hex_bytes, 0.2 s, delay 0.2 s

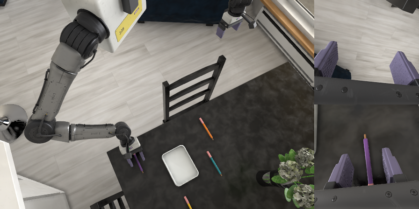R -95 1000 83, 36 61 -71, -89 0 -46, 53. L 358 788 695, -1 99 -13, -84 -8 -54, 94. Base. Camera 1774, 1 94 35, 100 -1 0

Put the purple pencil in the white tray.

7F27FF807800800800C8A800800800800800800000800800800
